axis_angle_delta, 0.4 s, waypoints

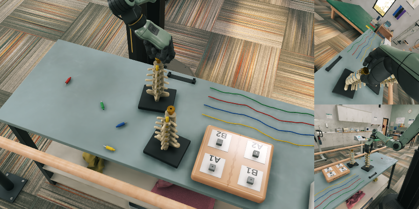R 336 -432 266, 0 0 -100, 92 38 0, 31, tips 20 31 149, 31 81 150, 8 81 150, -13 48 80. Base. Camera 867 -1078 1097, -38 46 -81, 77 64 1

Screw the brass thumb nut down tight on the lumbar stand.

position: 0.0 0.0 0.0; gripper: 2.1; thumb: 0.0 0.5 0.0; index: 0.0 -0.4 0.0; middle: 0.0 -0.6 0.0; ring: 0.0 0.0 -0.1
base: 0.0 0.0 0.0
